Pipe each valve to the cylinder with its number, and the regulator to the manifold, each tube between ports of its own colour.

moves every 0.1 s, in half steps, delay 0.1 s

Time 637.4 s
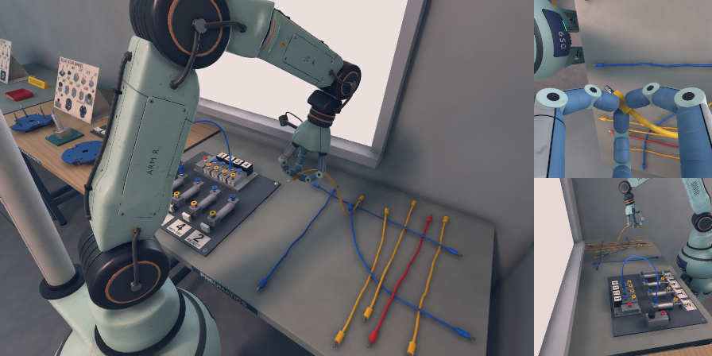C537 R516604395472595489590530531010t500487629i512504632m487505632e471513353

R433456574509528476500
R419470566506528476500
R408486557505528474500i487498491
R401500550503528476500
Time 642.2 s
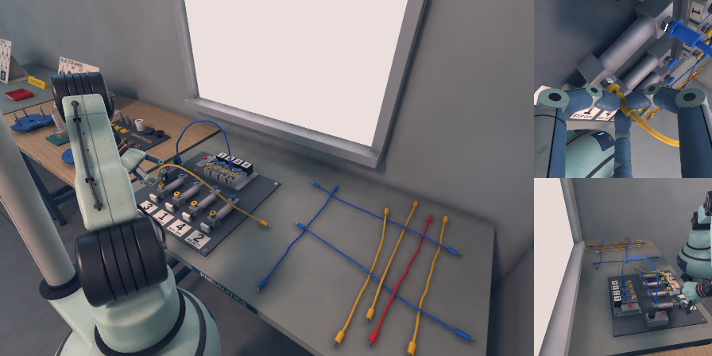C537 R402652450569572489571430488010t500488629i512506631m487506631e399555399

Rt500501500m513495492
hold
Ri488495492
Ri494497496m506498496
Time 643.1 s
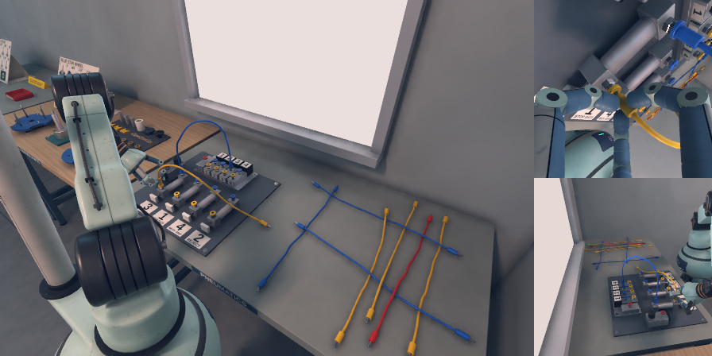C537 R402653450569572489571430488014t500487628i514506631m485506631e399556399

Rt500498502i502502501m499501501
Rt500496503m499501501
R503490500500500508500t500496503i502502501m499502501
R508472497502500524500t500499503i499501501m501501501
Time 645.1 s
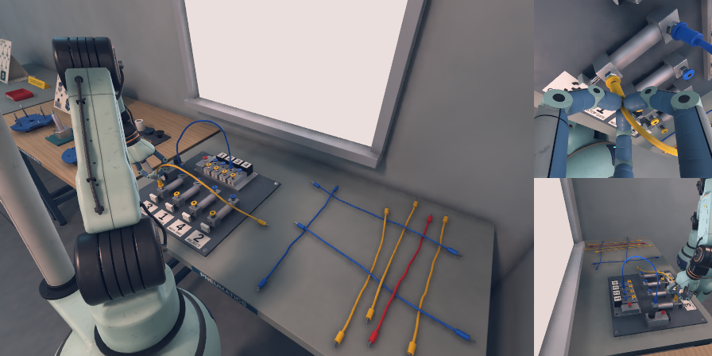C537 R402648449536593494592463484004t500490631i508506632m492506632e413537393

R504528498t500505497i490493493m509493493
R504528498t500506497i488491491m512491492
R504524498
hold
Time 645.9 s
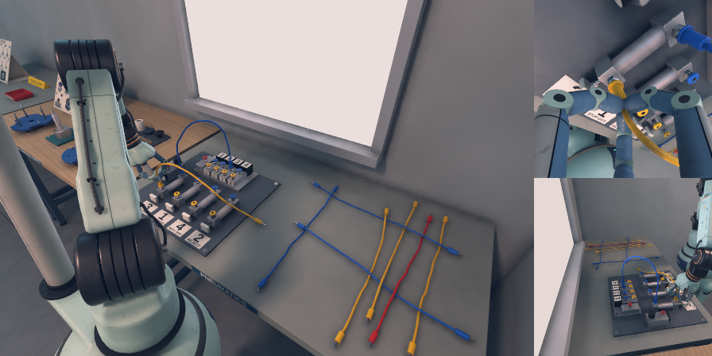C537 R402650449536593494592464484002t500492628i507506630m493506630e412538394

R500494500t500500501i494495496m506495497
R487484502503496500500t500492502i504502499m496501500
R472474504509492503500t500487503i511506501m489506501
R463462504507488504500t500488503i513507501m488506501
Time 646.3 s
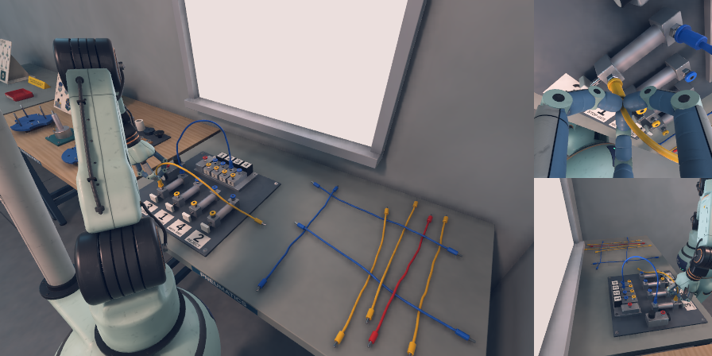C537 R401649450536593495592464485005t500489630i508505632m491506632e412537393

R463456504504482504500t500493501i510505501m490505501
R469456504503474503500i504502500m496502500
R475454504500466503500m499500500
R480452501499464501500
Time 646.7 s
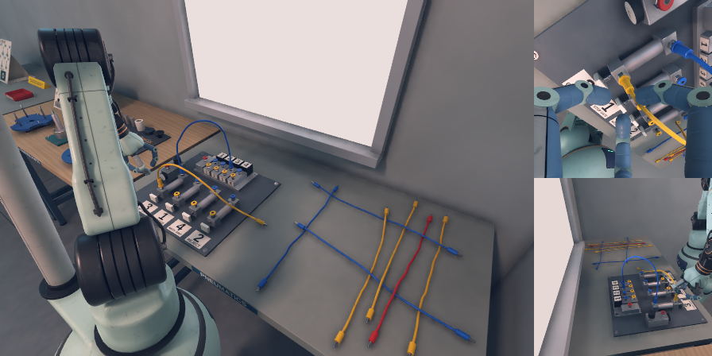C537 R394640451533594504594467496030t500477632i520512632m480512633e411532387

R487450499497462500500
R508452497496464499500
R532454495493464499500
R554464493490466496500
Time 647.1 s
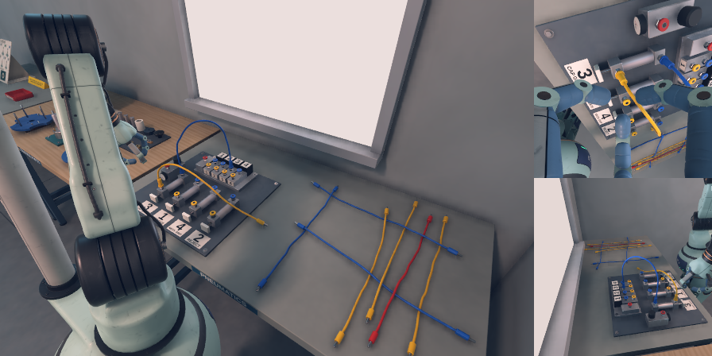C537 R392629451531595511592468523030t500477632i520512632m480511633e413525381

R566478491487466493500
R572490491486468492500
R572494491484468491500
R575496491483468492500
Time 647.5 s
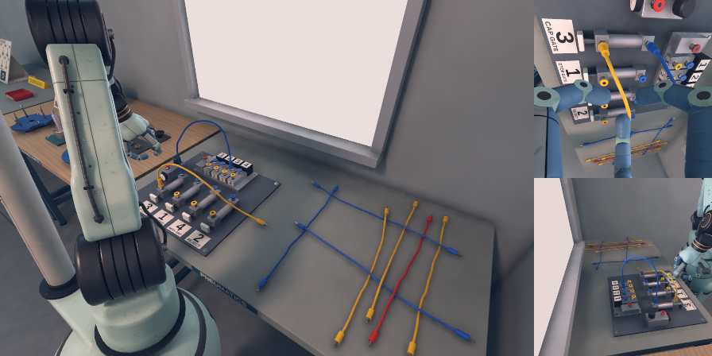C537 R405623449531594511581468549030t500477632i520512632m480511633e421520377

R576498492483468492500
R576500492483468492500
R576500489481470494500
R578500491481470494500
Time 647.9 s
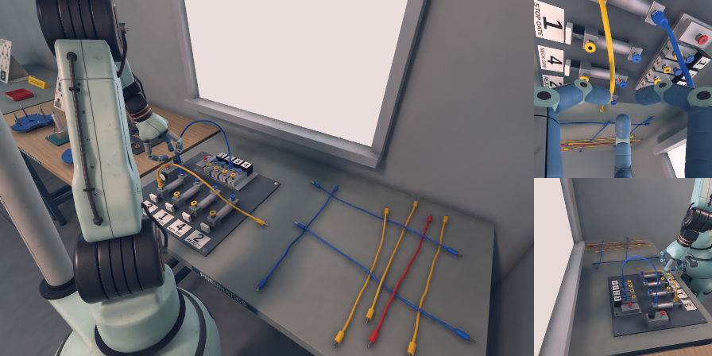C537 R422623447534594507564471571030t500477632i520512632m480511633e428517375

R580500490481468494500
R580502490480468495500
R582500489480468495500
R580502488480470495500
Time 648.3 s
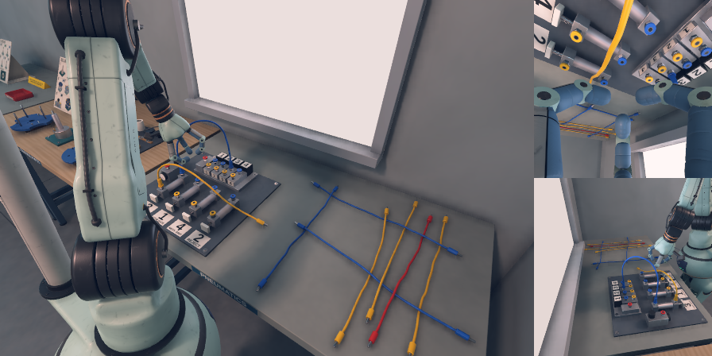C537 R440623445536593502544481588030t500477632i520512632m480511633e435516374

R579506489479470496500
R577512488479470496500
R575516485477470498500
R564522481476472499500
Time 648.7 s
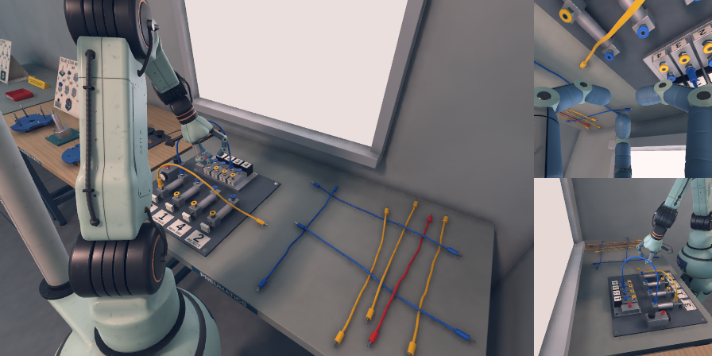C537 R457624442539592497522495598030t500477632i520512632m480511633e440516374

R560530480476472499500
R552534480477472501500
R545536479476472502500
R540540478475474504500
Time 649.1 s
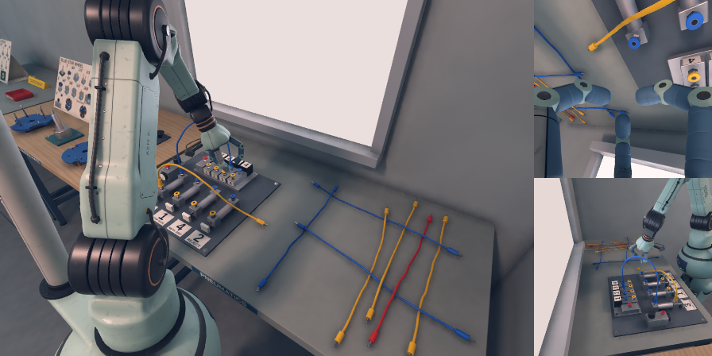C537 R471630438540591489500512599030t500477632i520512632m480511633e445519377

R535542478475474504500
R529544478475474506500
R523544478476474508500
R518544478476474508500
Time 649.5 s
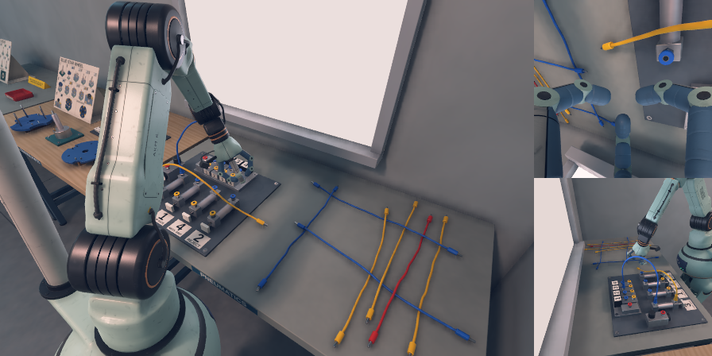C537 R479639432540589479479531593030t500477632i520512632m480511633e449523383

R514542480478476506500
R511540483480478506500
R509536484482480508500
R509532484485482508500
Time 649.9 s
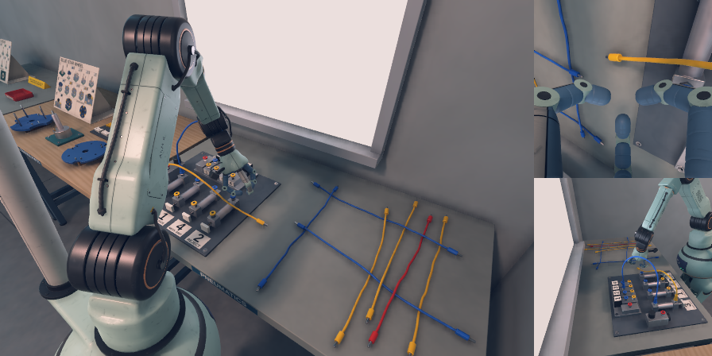C537 R482649428539588472461544581030t500477632i520512632m480511633e452529389

R508528486486484506500
R507526487486484506500
R505528489487484507500
R507530487487486507500
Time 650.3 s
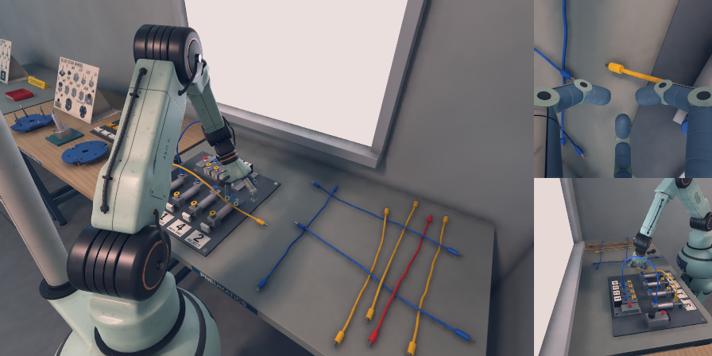C537 R484655424539586466448550569030t500477632i520512632m480511633e453533392

R508530486487488507500
R505518491493494504500
hold
hold
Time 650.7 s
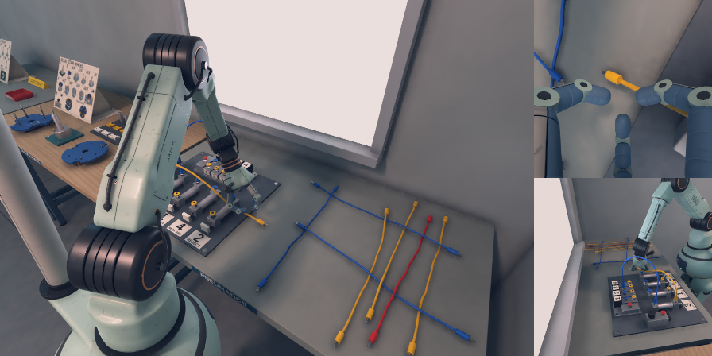C537 R485661422537585463440553560030t500477632i520512632m480511633e455537395

R498500496501488501500
R498500490502474504500
R497498489502470504500
R498498490503472503500
